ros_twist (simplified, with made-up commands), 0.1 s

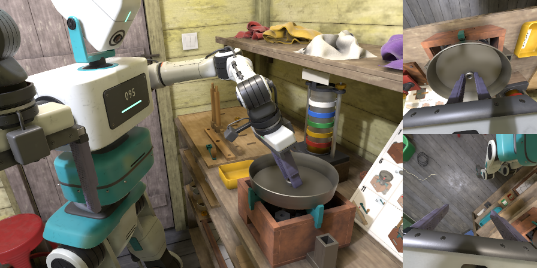R 241 -400 1137, 0 0 -100, 34 94 0, 128. L 558 21 998, 34 22 -91, -54 84 0, 28. Base. Camera 557 -632 1403, -30 87 -40, 95 30 -7

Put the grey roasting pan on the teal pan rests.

right_twist: {linear: {x: 0.000, y: 0.000, z: 0.000}, angular: {x: 0.00, y: 0.00, z: 0.00}}
right_gripper: {position: 0.128}
left_twist: {linear: {x: 0.000, y: 0.000, z: 0.000}, angular: {x: 0.00, y: 0.00, z: 0.00}}
left_gripper: {position: 0.043}
cmd_vel: {linear: {x: 0.000, y: 0.000}, angular: {z: 0.00}}
